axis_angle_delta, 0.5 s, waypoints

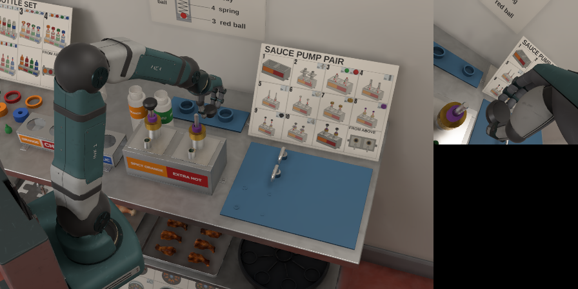R 524 168 270, 1 -1 -100, 95 33 0, 36, tips 15 18 125, 21 70 126, 4 69 125. Base. Camera -166 -826 1350, 41 57 -71, 80 -61 -3

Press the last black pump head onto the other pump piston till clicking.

position: -2.1 4.0 -0.6; rotation: 0.09 0.00 1.00 4.7; gripper: 2.1; thumb: 0.0 0.6 -0.1; index: 0.0 -0.4 -0.1; middle: 0.0 -0.2 -0.1
base: 0.0 0.0 0.0
